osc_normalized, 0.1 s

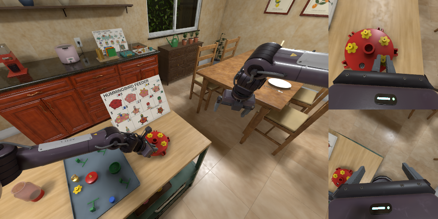R 549 -341 284, 27 -11 -96, -38 -92 -1, 110. L 520 21 54, 33 -50 -80, -83 -55 1, 14. Base. Camera 140 -7 678, 75 -5 -66, -7 -100 0

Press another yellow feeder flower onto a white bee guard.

[0.000, 0.000, 0.000, 0.000, 0.000, 0.000, -1.00, 0.002, 0.003, -0.007, 0.000, 0.000, 0.000, 0.84, 0.000, 0.000, 0.000]
